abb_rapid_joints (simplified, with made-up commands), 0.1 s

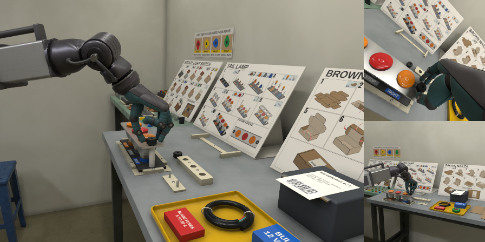R joints 13 100 103 18 -67 -31, 712 -81 88, 0 -1 -100, 96 28 0, 29, tips 14 26 122, 24 69 123, 6 70 123, -8 29 70, -17 30 62. Torso joints 510. Base. Camera 726 -732 282, 9 97 -23, 100 -9 3
MoveAbsJ [12.7,99.8,102.5,18.1,-67.4,-31.3], v10, fine, tool0;
g_MoveTo 28.5;
Set_thumb [14.5,25.8,121.6];
Set_index [24.3,68.8,123.1];
Set_middle [6.3,69.8,122.9];
Set_ring [-8.0,29.0,70.3];
Set_little [-17.5,30.4,62.2];
Set_torso [509.7];
Set_base [0.0,0.0,0.0];

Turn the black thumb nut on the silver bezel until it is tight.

MoveAbsJ [15.8,99.0,137.7,31.0,-77.7,-57.1], v1500, fine, tool0;
g_MoveTo 28.4;
Set_thumb [14.1,25.4,121.6];
Set_index [23.9,69.2,123.1];
Set_middle [6.3,69.8,122.8];
Set_ring [-9.0,30.8,76.2];
Set_little [-17.5,31.4,68.3];
Set_base [0.0,-0.1,0.0];
